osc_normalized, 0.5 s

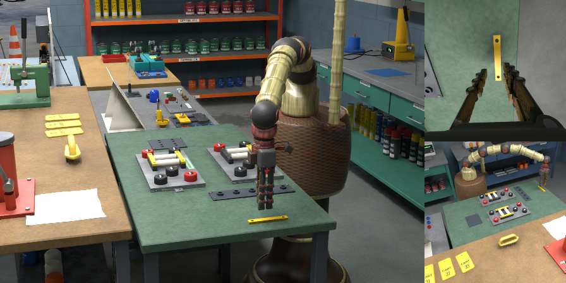R 484 687 66, -1 -1 -100, 6 100 -1, 38. Base. Camera 1176 2330 832, -29 -91 -31, -95 31 0

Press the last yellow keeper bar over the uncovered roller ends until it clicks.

[-0.017, 0.010, -0.020, -0.006, -0.010, -0.007, 0.42, 0.000, 0.000, 0.000]
